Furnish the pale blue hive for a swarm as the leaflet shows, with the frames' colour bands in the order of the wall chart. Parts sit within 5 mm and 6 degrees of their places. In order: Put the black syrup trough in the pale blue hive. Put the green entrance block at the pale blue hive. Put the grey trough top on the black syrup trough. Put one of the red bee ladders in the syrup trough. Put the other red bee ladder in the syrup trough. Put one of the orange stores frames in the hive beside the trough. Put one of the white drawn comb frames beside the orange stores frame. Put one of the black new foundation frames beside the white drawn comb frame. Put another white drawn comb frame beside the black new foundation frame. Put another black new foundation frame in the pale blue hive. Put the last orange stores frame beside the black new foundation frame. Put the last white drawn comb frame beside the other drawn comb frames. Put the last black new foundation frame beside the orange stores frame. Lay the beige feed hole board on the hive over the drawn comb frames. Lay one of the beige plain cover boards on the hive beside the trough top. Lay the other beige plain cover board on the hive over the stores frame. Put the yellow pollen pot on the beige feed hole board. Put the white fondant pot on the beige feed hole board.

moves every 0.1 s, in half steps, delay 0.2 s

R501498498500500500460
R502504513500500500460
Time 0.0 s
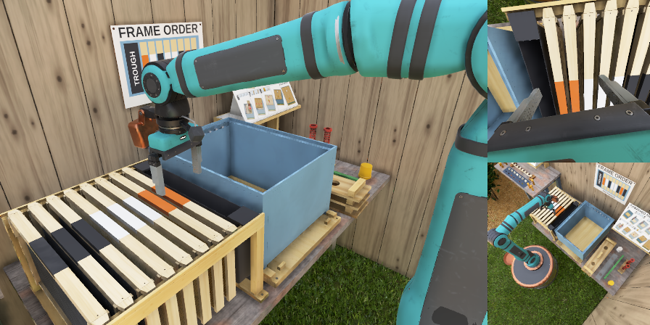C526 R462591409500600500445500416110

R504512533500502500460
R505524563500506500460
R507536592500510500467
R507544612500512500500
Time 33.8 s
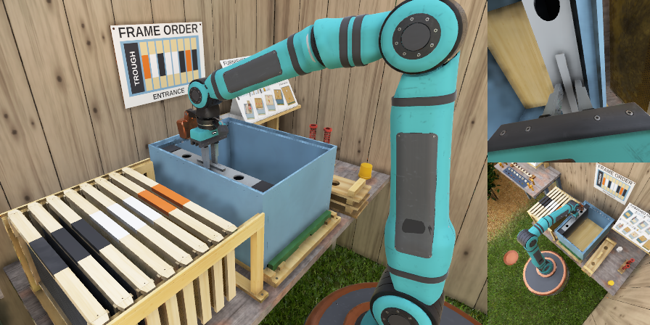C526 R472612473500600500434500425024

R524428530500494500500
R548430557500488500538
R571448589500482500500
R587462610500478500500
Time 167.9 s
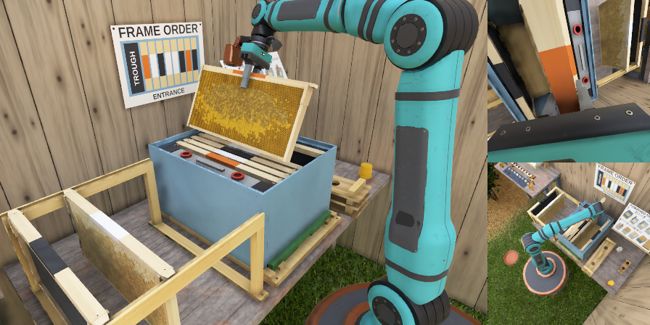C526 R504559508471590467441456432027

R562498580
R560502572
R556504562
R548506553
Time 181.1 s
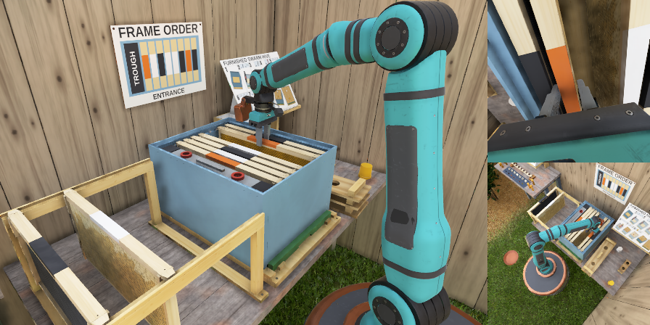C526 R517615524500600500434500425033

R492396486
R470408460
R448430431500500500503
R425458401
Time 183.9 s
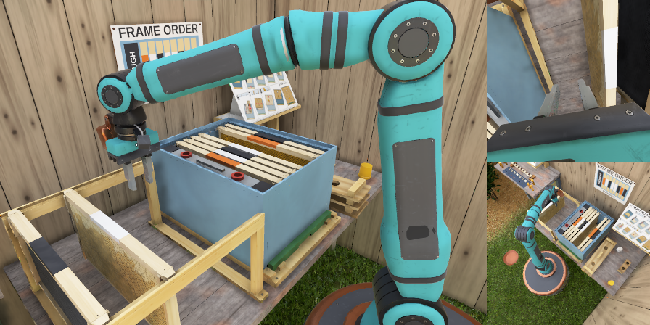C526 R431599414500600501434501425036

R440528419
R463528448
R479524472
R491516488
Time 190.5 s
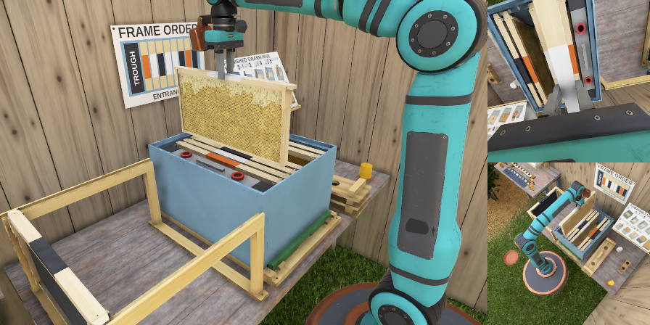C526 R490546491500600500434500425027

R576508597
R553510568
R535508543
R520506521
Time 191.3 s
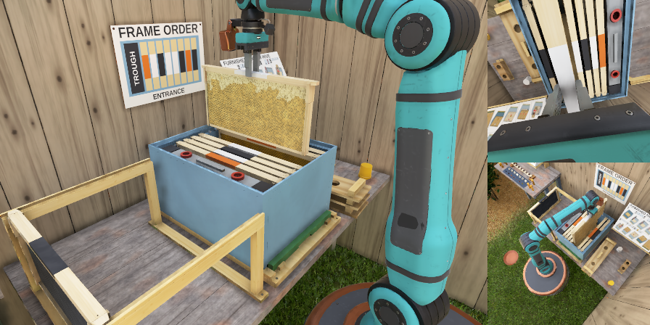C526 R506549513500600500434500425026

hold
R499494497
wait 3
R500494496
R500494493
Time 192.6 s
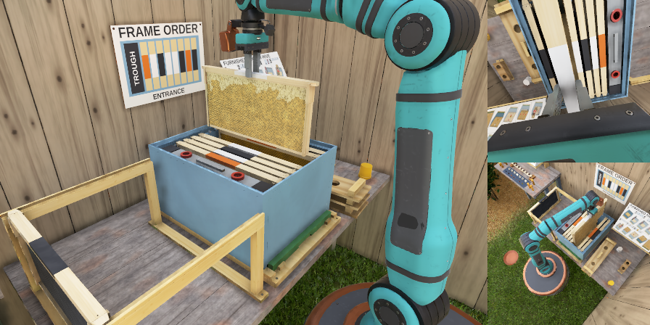C526 R506550513500600500434500425026

R499574497
R500600496
R500620496
R499630495
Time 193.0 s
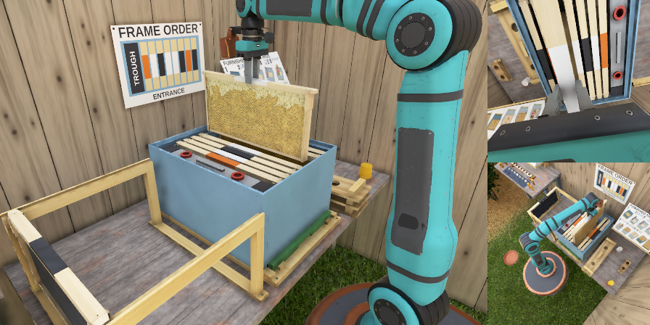C526 R506559513500600500434500425027

R499634495
R499634495
R500634496
R500632496
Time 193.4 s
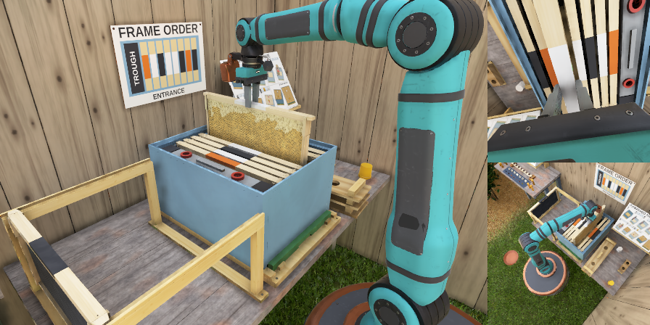C526 R506580513500600500434500425027

R500624496
R500612496
R500592496
R500574496
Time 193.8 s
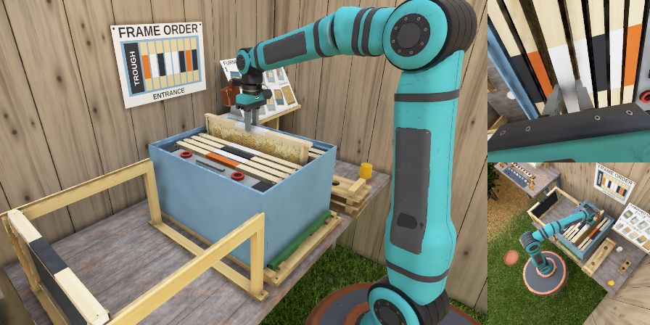C526 R505603512500600500434500425027

R499550495
R497532494
R495518493
R495512493
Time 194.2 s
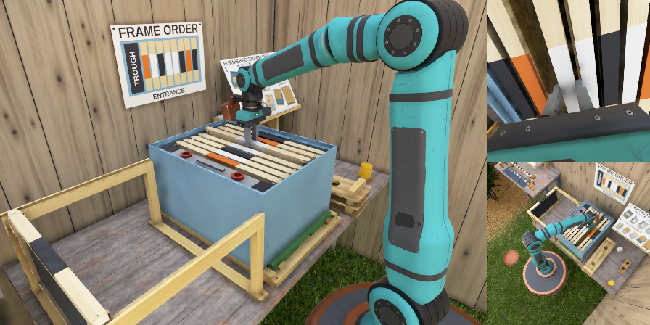C526 R505612512500600500434500425027

R497508494
R499508495500498500510
R499502495500498500503
R499500495
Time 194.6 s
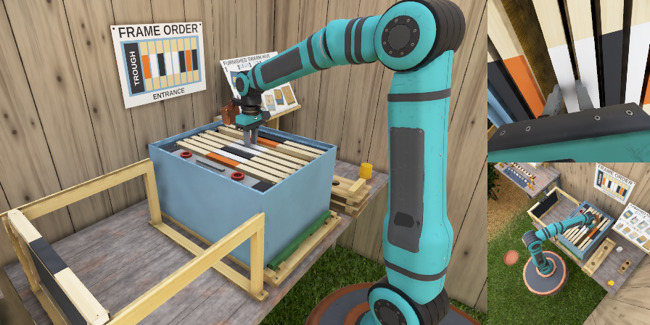C526 R505614512500600500434500425031

R497500494500500500500
hold
hold
hold
hold
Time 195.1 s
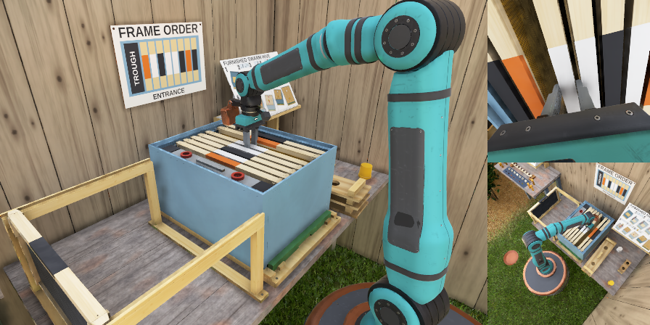C526 R505614511500600500434500425028

hold
R500484496
R502470497
R506460501
R512456507499500502488
R521468519
R528484528
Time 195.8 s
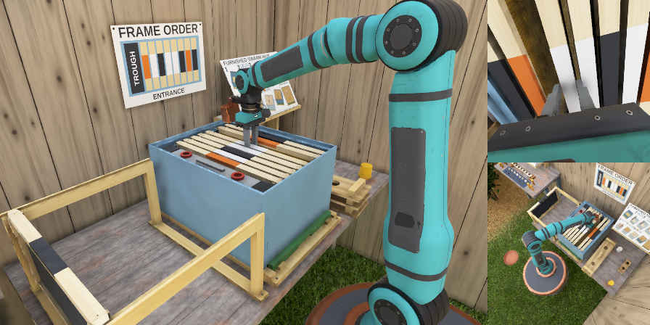C526 R505610512500600500434500425027

R530500531
R527512529
R519524520
R510530510
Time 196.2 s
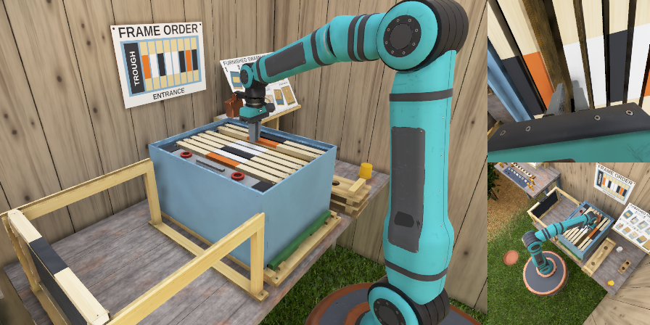C526 R510609517499600500434499425016

R505526503
R503516499501500498512
hold
hold
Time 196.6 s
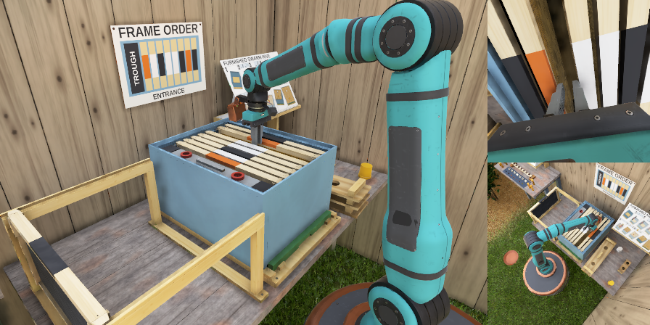C526 R511613518500600500434500425023

hold
hold
hold
R501472498
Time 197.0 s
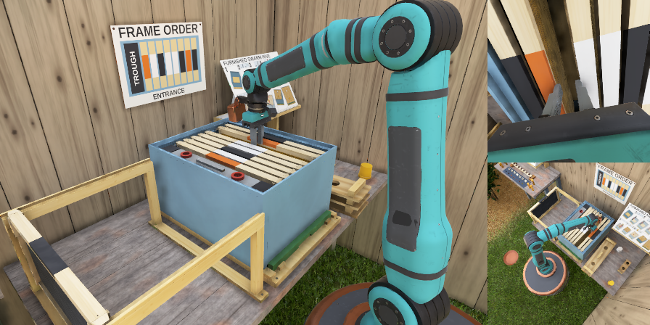C526 R511613518500600500434500425026

R500444496
R498412492
R489392480
R468408456
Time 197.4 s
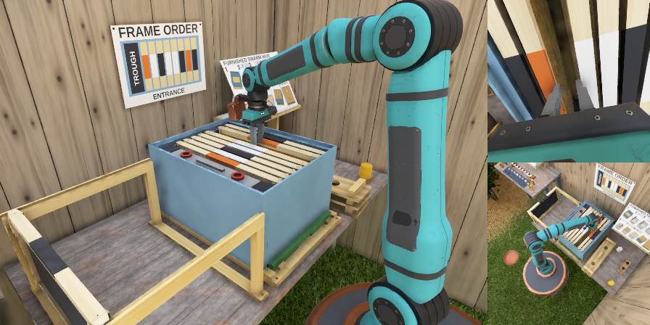C526 R511608518500600500434500425028

R442432428500500500506
R424456400
R412474385
R408486380
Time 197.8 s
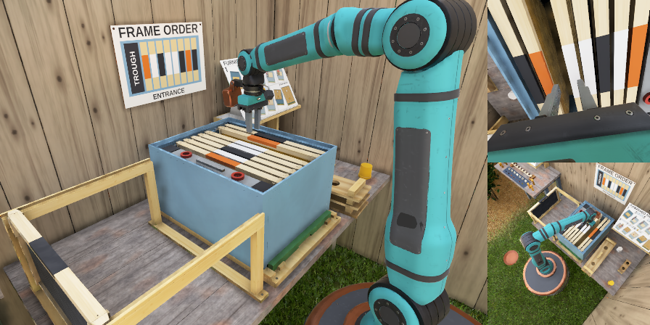C526 R504596509500600500434500425034

R406492379
R404494378
R405498376
R405498376
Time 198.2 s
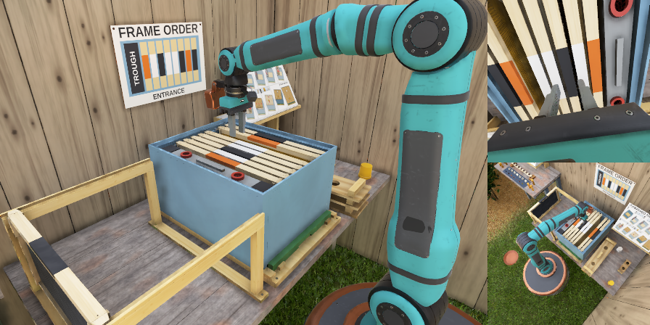C526 R490594491501600500434501425034

R405500376
R405500376
R407500377
R407500377
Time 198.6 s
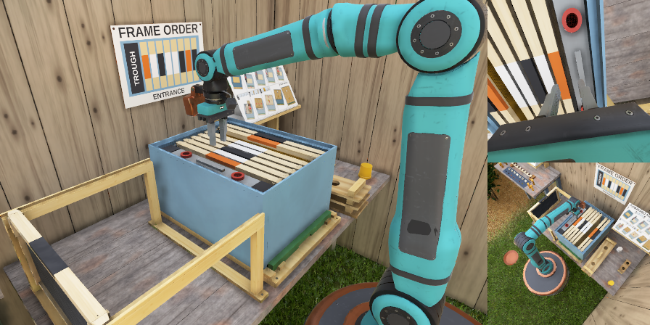C526 R475594473501600500434501425034

R406500379
R404500378
R404502378
R404502378
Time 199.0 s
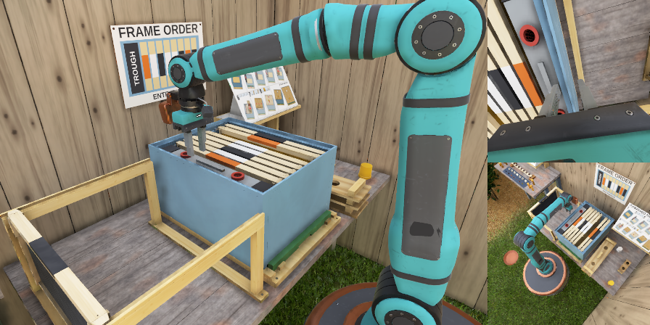C526 R459594452501600501434501425034

R404502378
R404500378
R406500379
R406500379
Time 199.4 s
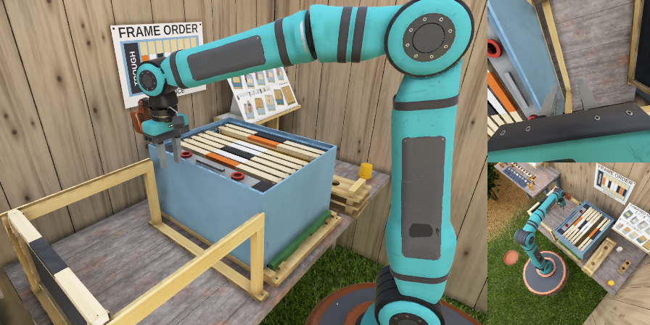C526 R446595435501600501434501425034

R406500379
R406502379
R406502379
R406502379
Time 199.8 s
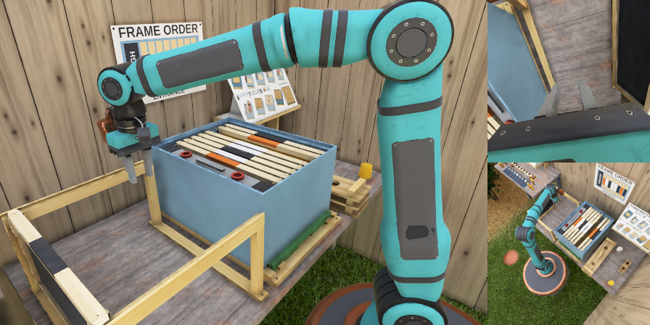C526 R431595417501600501434501425034

R406502379
R408504380
R408506380
R409512381
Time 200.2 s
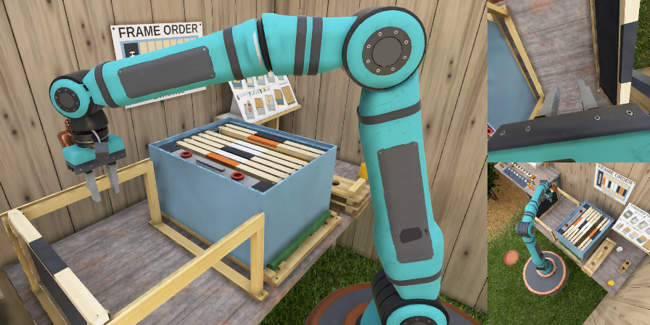C526 R416596398501600501434501425034

R412518385
R424524400
R439530421
R462528450
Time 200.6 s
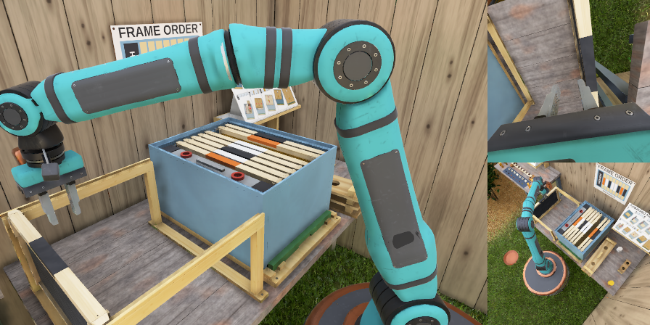C526 R403599380501600501434501425034

R479524472
R494516490
hold
R503504499
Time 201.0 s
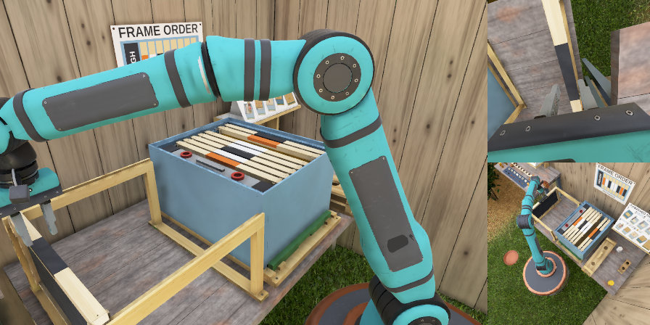C526 R397603374501600500434501425034

hold
hold
hold
hold
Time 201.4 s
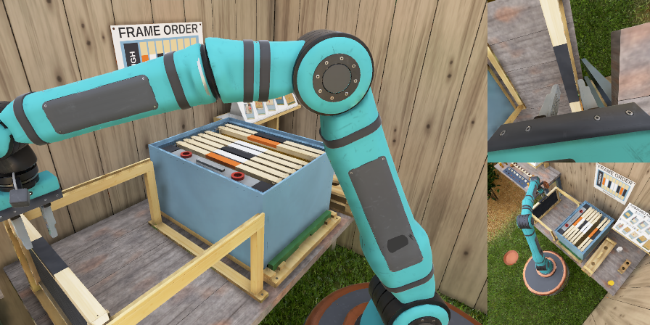C526 R397604373500600500434500425034

hold
hold
R502496504
R504496505
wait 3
R504514500
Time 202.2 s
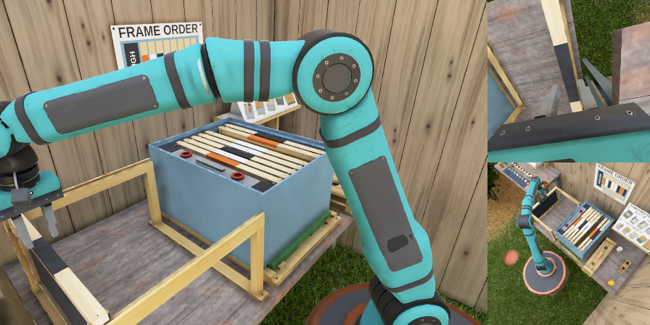C526 R398604374500600500434500425034

R505530499499500502500
R505542499
R505542499
R504536500
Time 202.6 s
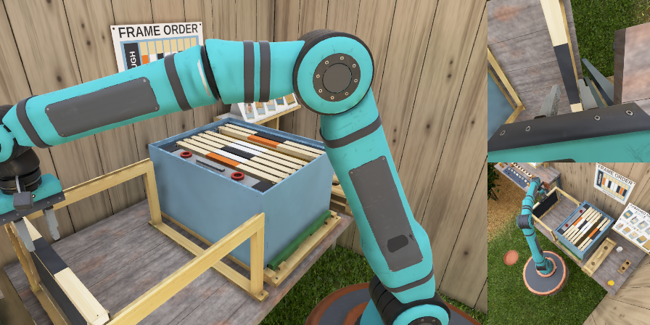C526 R398607374500600500434500425034

R504530500
R503520499
hold
hold
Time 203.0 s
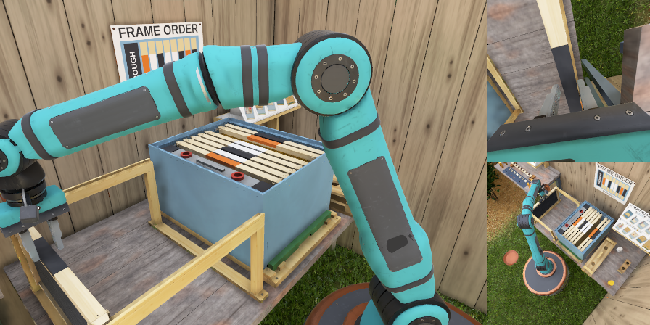C526 R398613374500600500434500425034

R502498501502500501481
hold
hold
hold
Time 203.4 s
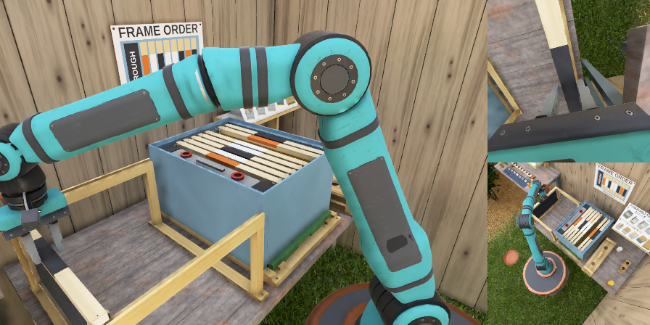C526 R398614374500600500434500425026

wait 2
R502468501
R502438501
R503396499
R504366500
R503350499
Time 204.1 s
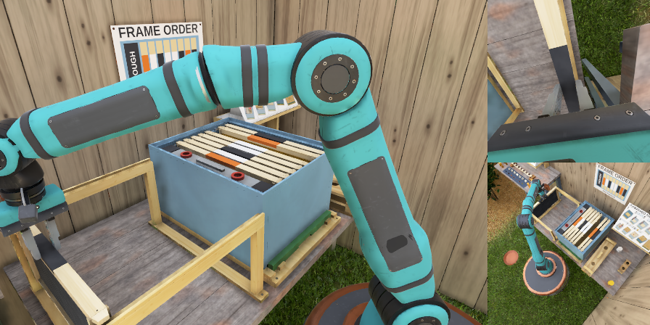C526 R398605374500600500434500425026

R502346501
R502346501
R502348501
R502348501
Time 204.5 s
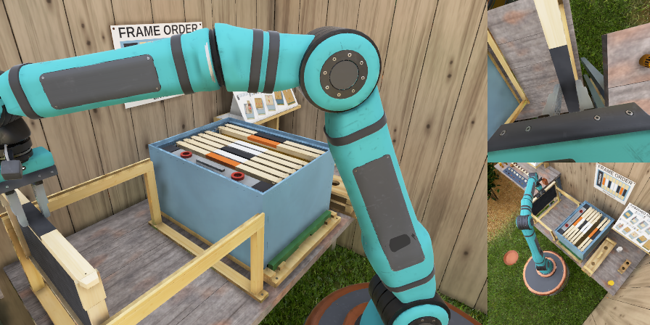C526 R398585374500600500434500425026

R505350503
R517358519
R533370540
R557394570
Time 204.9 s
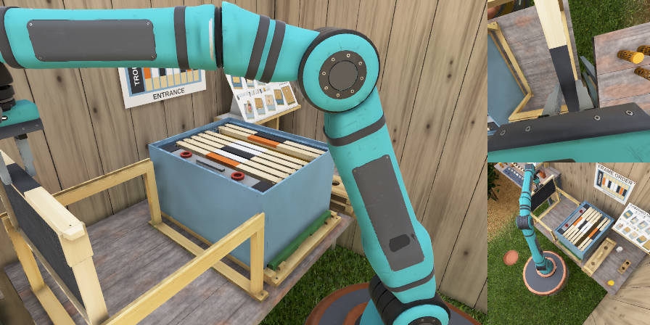C526 R398563374500600500434500425026

R575420594
R589446609
R596462618
R598474621500502500500
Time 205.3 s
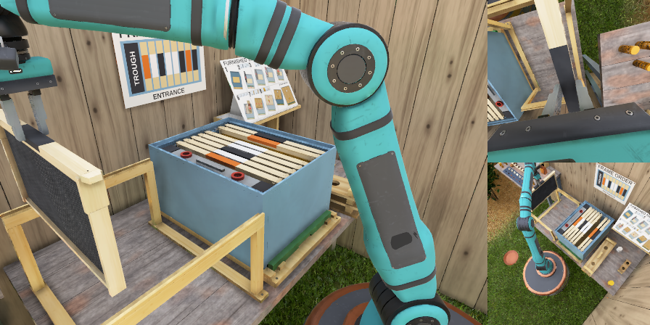C526 R408549386500600500434500424026

R600480622
R600484622
R600484622
R599486624
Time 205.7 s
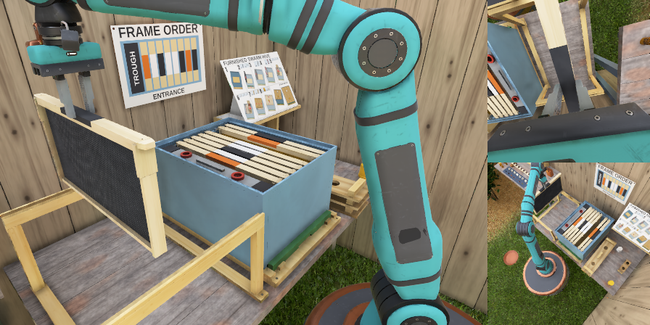C526 R422546405500600500434500425026

R599486624
R601488625
R599488624
R601488625
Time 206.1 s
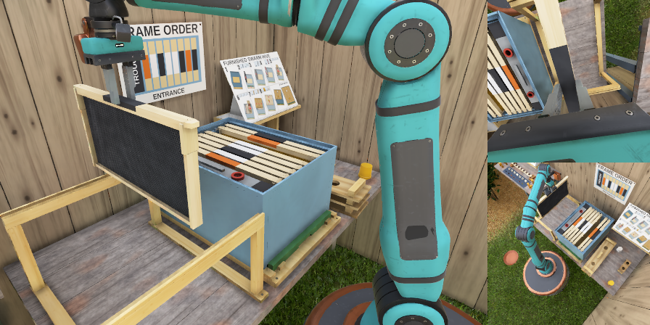C526 R437545424500600500434500425026

R599490624
R600490622
R600492622
R600490622
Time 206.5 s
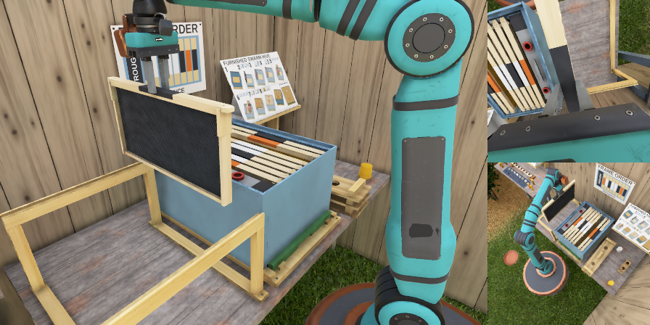C526 R452544443500600500434500425026

R599492624
R599496624
R599498624
R599498624
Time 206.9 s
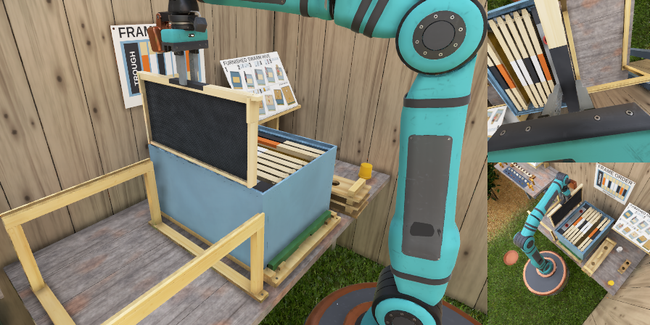C526 R467544462499600500434500425026

R599498624
R599500624
R599500624
R597500623502502501500
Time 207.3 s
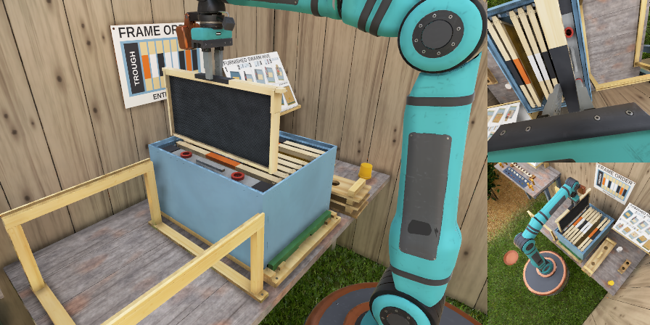C526 R482544481499600500434499425026

R597500623
R597500623
R597502620501500498500
R586506607
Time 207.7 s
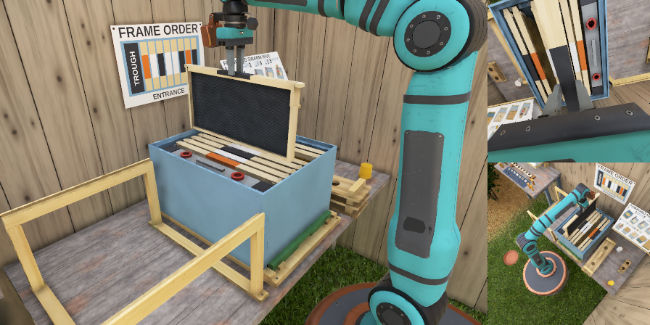C526 R497545500499600500434499425026

R573510590
R552510562
R533508540
R517504519
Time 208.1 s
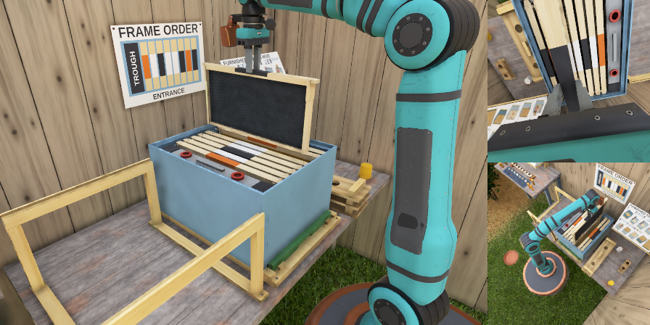C526 R509547516499600500434500425026

R508502509
hold
hold
hold
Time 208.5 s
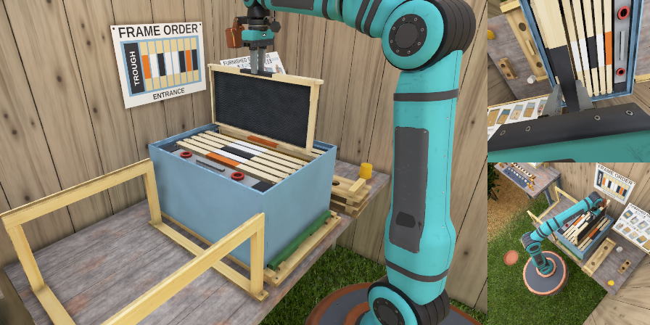C526 R511548519500600500434500425026

hold
hold
R500494496
R500494493
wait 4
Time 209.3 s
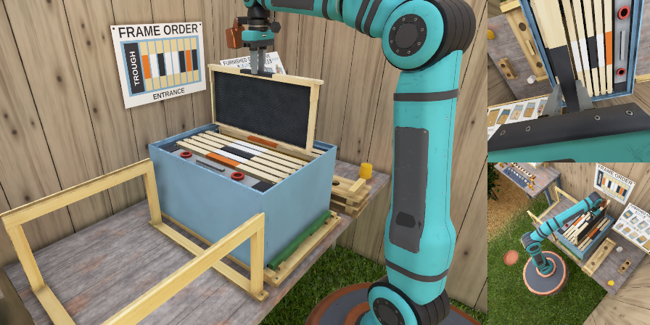C526 R511548518500600500434500425026

R499512497
R499528497500498500500
R499544497498498499500
R500554496
R500562496
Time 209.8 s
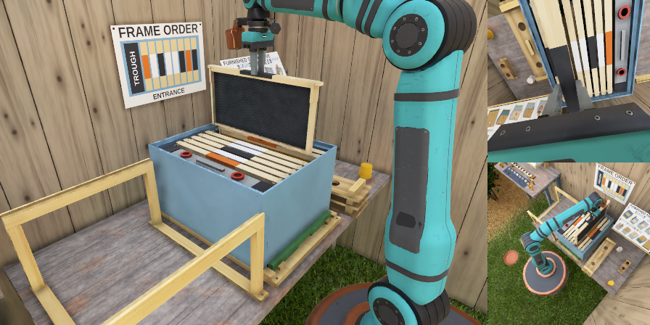C526 R511551518499600501434500425026

R500572496
R500594496
R502616497
R501636498
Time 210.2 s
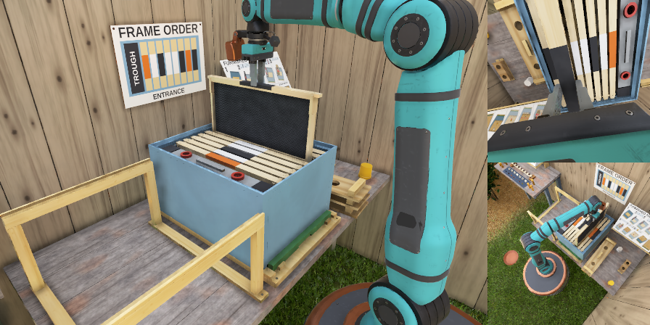C526 R511561518500600500434500425026

R502640497
R502626497
R500604496
R500570496
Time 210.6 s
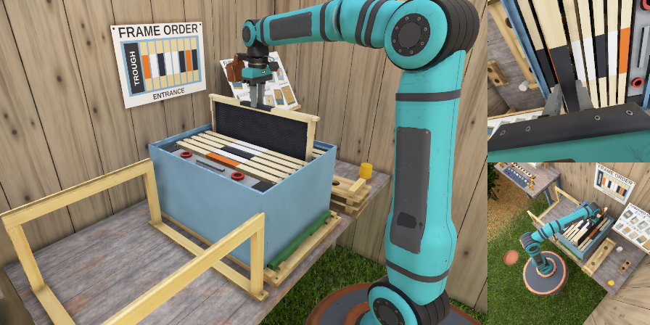C526 R511582518500600500434500425026

R500544496
R501520498
R501508498
hold
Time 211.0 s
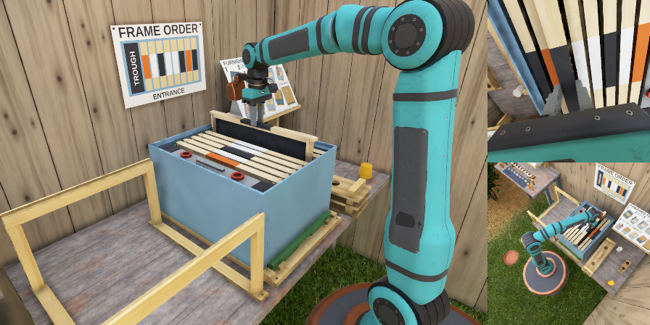C526 R511594518500600500434500425026

hold
hold
R502502497
R503508499502500501500
R503518499
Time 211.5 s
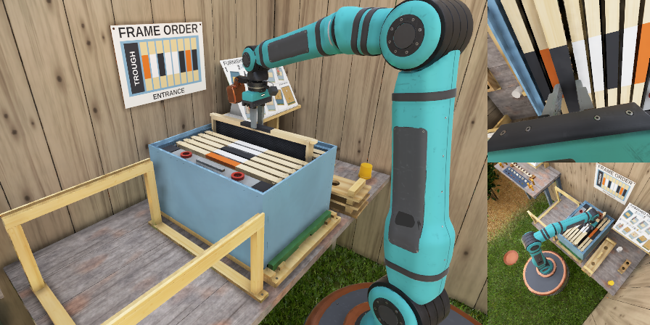C526 R511595518500600500434500425026

R503524499
R501532498
R501540498
R499550497
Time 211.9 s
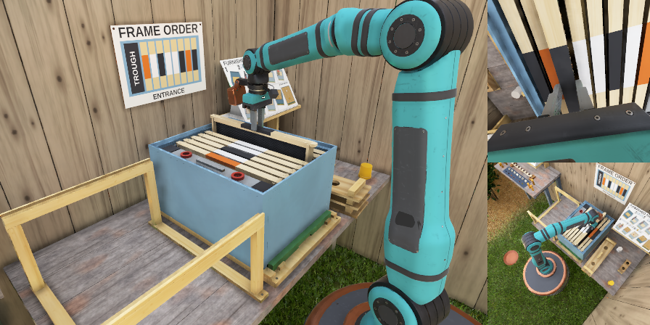C526 R511599518499600500434500425026

R499554497
R500548496
R502538497
R501522498
